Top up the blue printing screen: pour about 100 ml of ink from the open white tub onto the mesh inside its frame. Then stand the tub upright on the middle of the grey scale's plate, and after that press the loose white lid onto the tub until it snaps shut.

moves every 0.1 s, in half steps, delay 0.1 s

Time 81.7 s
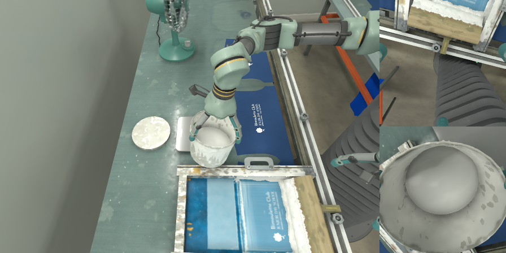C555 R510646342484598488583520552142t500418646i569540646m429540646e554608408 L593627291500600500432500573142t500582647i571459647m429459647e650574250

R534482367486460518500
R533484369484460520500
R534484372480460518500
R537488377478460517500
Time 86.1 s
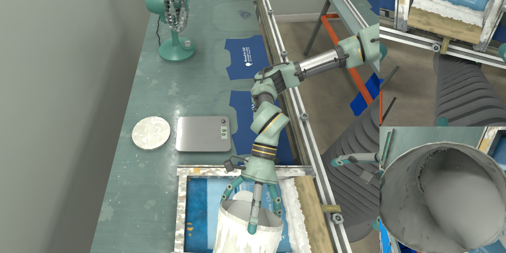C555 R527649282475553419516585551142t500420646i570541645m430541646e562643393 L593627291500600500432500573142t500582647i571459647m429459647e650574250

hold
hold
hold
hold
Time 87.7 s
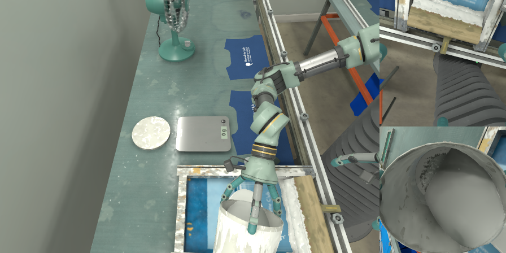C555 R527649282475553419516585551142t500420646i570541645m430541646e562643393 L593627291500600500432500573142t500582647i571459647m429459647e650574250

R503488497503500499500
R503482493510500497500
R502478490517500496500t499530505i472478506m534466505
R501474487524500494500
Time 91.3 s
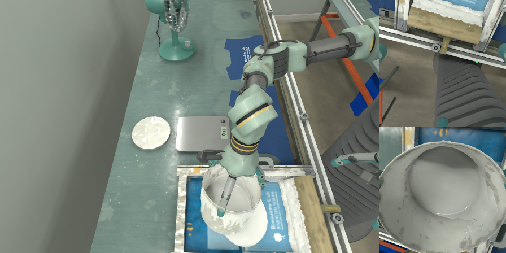C555 R515646305488596476545526585142t500418646i570539646m429539646e552606381 L593627291500600500432500573142t500582647i571459647m429459647e650574250

R462500631522524487500t498532506
R460500630521524489500t498533506
R463500629519524490500t498533506
R463498629514524491500t498533506i475478506
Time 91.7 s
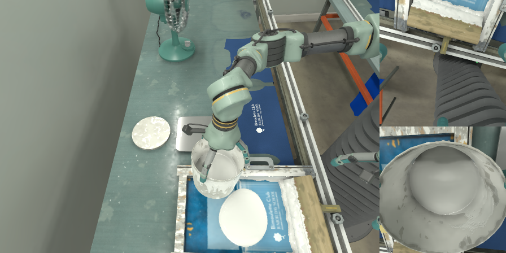C555 R508647327494599490558512580142t500418646i570539646m429539646e551603391 L593627291500600500432500573142t500582647i571459647m429459647e650574250

R465498630512524492500t498533506
R464498632509524493500t498533506
R465496635507524494500t498533506
R465496635506524496500t498533506i476479505
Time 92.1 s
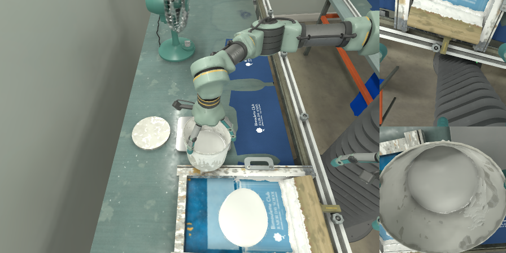C555 R502648350498600496570504572142t500418645i570539646m429539646e552601402 L593627291500600500432500573142t500582647i571459647m429459647e650574250

R467502629505522498500t498533506
R469508619505520498500t498533506
R479522588503514497500t498533506
R489534551503510499500t498533506
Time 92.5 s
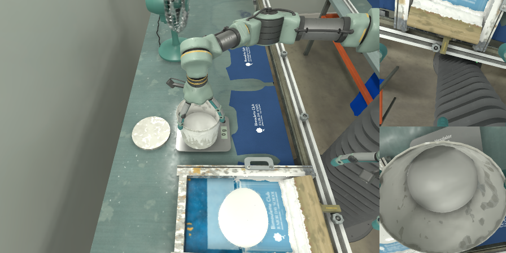C555 R496651370500600499578501563142t500418645i570539646m429539646e554601411 L593627291500600500432500573142t500582647i571459647m429459647e650574250

R500538517t498533506
R504530501t498533506m533469505
R507514498t498534506
Rt498534506i477479505
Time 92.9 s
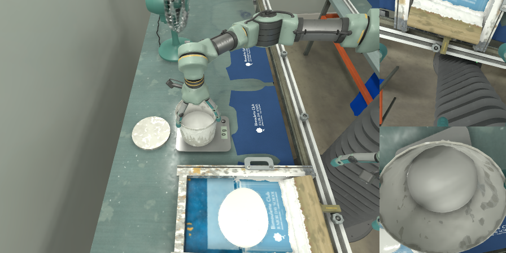C555 R495658373500600500579500561142t500418645i570539646m429539646e555604412 L593627291500600500432500573142t500582647i571459647m429459647e650574250

R506492500t498534506
Rt498534506
Rt498534506
Rt498534506
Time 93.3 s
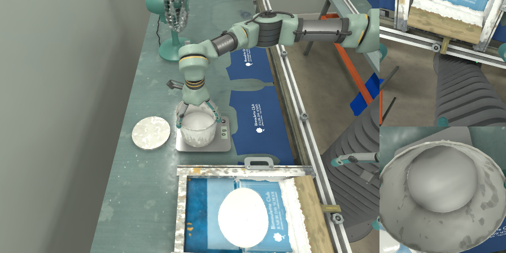C555 R495658373500600500579500561142t500418645i570539646m429539646e555604412 L593627291500600500432500573142t500582647i571459647m429459647e650574250

Rt498534506
Rt498534506
Rt498534506
Rt498534506
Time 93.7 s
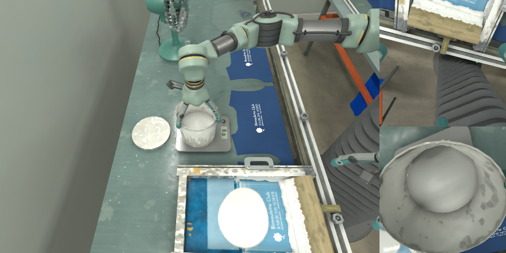C555 R495658373500600500579500561142t500418645i570539646m429539646e555604412 L593627291500600500432500573142t500582647i571459647m429459647e650574250

R506496500t498520505i486488504m521484506
Rt500503501i498498501m503497502
Rt500499500i501500500m499500500
Rt500498500i501501501m498500500
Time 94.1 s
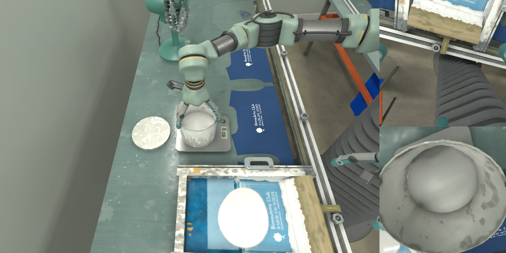C555 R495658373500600500579500561142t500415644i572540645m427541645e555604412 L593627291500600500432500573142t500582647i571459647m429459647e650574250

Rt500498500i502501501m498500500
Rt500497499i504503499m496502498
Rt500488492i510508491m489507491
Rt500489491i510508491m490507492
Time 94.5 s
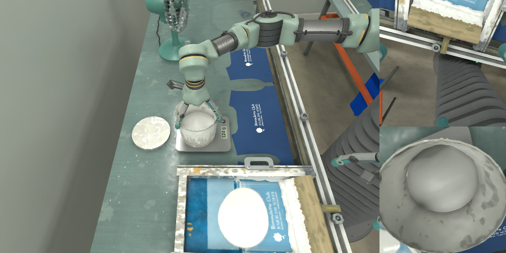C555 R495658372500600500579500561142t500409642i577543643m423543643e555604412 L593627291500600500432500573142t500582647i571459647m429459647e650574250

Rt500494495i506505494m494505495
Rt500500499
Rt500502502
hold
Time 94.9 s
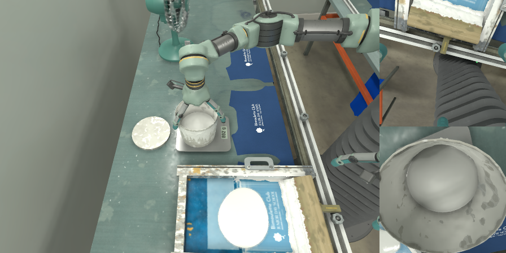C555 R495658373500600500579500561142t500403637i583548637m416548638e555604412 L593627291500600500432500573142t500582647i571459647m429459647e650574250

hold
Rt500501500
hold
hold
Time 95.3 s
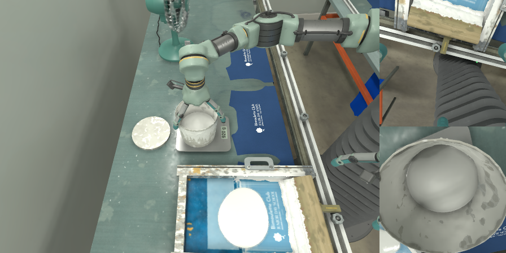C555 R495658373500600500579500561142t500404638i583548637m416548638e555604412 L593627291500600500432500573142t500582647i571459647m429459647e650574250

hold
hold
hold
R504476500t500493494i506504495m494504495
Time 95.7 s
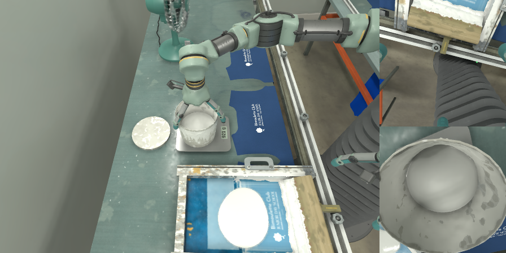C555 R495658373500600500579500561142t500404638i583548637m416548638e555604412 L593627291500600500432500573142t500582647i571459647m429459647e650574250

R500456500t500487489i512507491m488507491
R487432499495500507500
R471426497490500515500
R450444496482500525500
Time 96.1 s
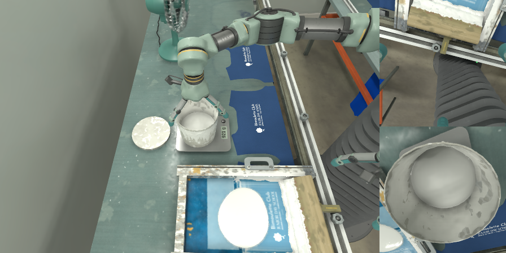C555 R493650372497600498579504561142t500392628i594554630m405555629e554601412 L593627291500600500432500573142t500582647i571459647m429459647e650574250

R433468496475502531500
R422488498471502536500
R420490497470502538500
R419486499472502540500e504530506
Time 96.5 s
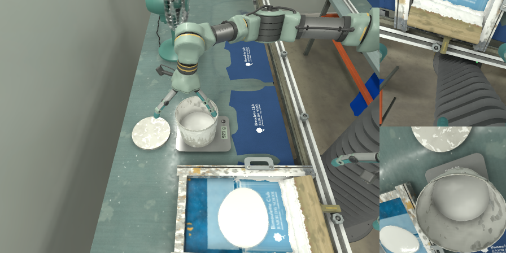C555 R480646371478596483576527559142t500392628i594555630m405555629e555602413 L593627291500600500432500573142t500582647i571459647m429459647e650574250

R423478500472502540500e503532503
R425472501470504540500
R428466504470504540500
R429460505470502540500
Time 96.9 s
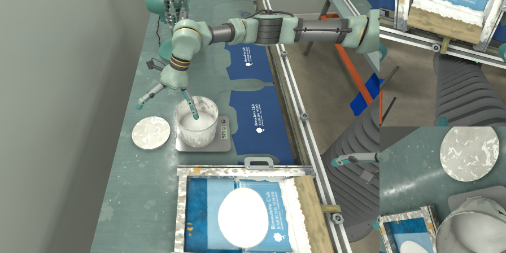C555 R466642371457585468568553551142t500392628i594555630m405555629e556607415 L593627291500600500432500573142t500582647i571459647m429459647e650574250

R433454508472502540500
R436450512472502540500
R441446514470502540500
R444442517470502540500
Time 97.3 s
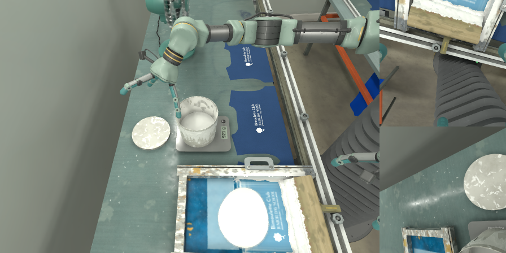C555 R453635372440567456554575540142t500392628i594555630m405555629e556610416 L593627291500600500432500573142t500582647i571459647m429459647e650574250

R450440519470502540500
R455450521472502539500
R464468522476504534500
R476496517482502523500
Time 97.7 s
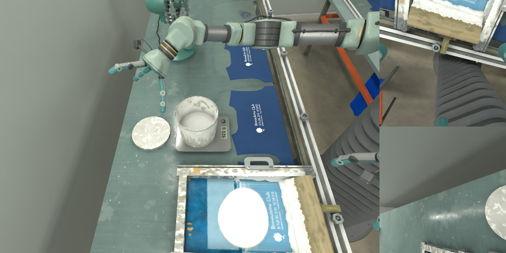C555 R444626376427544448536590526142t500392628i594555630m405555629e557613416 L593627291500600500432500573142t500582647i571459647m429459647e650574250

R490518509491502513500
R501520503
hold
R507498498499500502500
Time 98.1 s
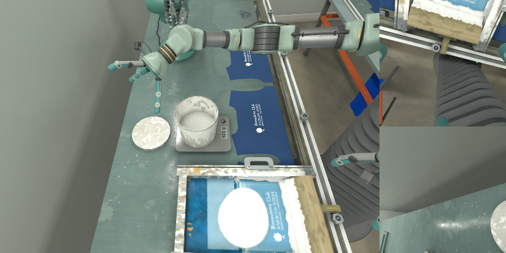C555 R442629377424538447531593522142t500392628i594555630m405555629e557616415 L593627291500600500432500573142t500582647i571459647m429459647e650574250

hold
hold
R506498500
hold
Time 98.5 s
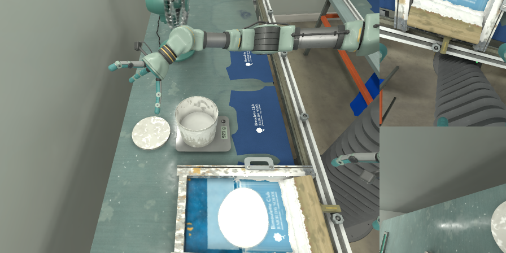C555 R442629377424537447530593522142t500392628i594555630m405555629e557616415 L593627291500600500432500573142t500582647i571459647m429459647e650574250

hold
R507498498 L504500500
R507506498e496510488 L504508500e497512503
R507520498e496524488 L504522500e497526503
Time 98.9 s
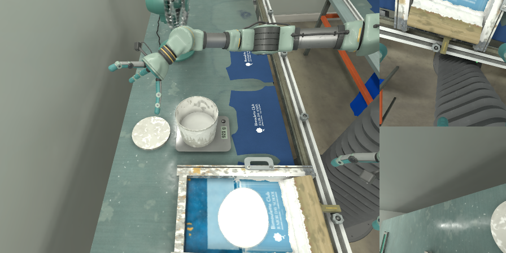C555 R442629377424537446531593522142t500392628i594555630m405555629e557616415 L593627291500600500432500573142t500582647i571459647m429459647e650574250

R506538500e496540488 L504538501e496544505
R506552500e497552490 L504554501e494556504
R506562500e497560490 L504564501e495564502
R506562500e497560490 L504564500e495564502
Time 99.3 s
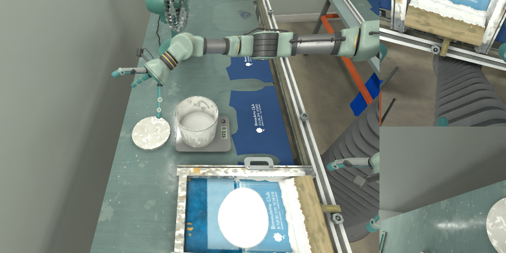C555 R442638377424538447531593522142t500392628i594555630m405555629e557624415 L593635291500600500432500573142t500582647i571459647m429459647e650582250

R507556498e498558489 L504558500e497562503
R507550498e495554490 L504552500e497558503
R507548498e495554490 L504550500e496556505
R506548500e495554490 L504552500e496556505
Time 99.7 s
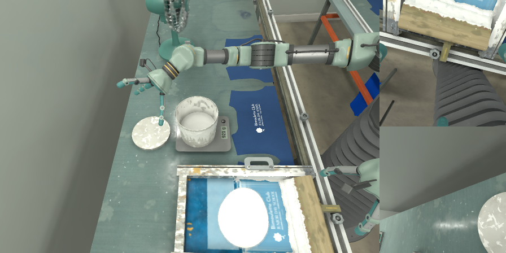C555 R442648377424537446531593522142t500392628i594555630m405555629e557634415 L593646291500600500432500573142t500582647i571459647m429459647e650592249

R506552500e495556490 L502554501e496560505
R506552500e495556490 L502554501e496560505
R506554500e497556490 L504554501e496560505
R506552500e497556490 L504554500e497558503
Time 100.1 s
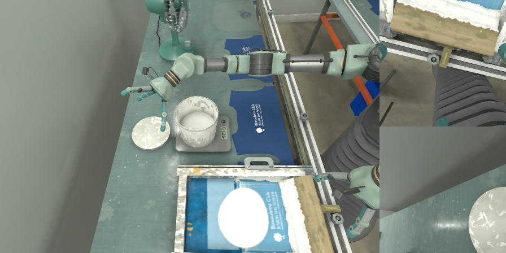C555 R442658377424537446531593522142t500392628i594555630m405555629e557644415 L593655291500600500432500573142t500582647i571459647m429459647e650602250

R506550500e497554490 L504552500e497556503
R506546500e495552490 L504550500e497554503
R505546498e495550490 L504550501e497554503
R505542498e495550490 L502544501e496552505
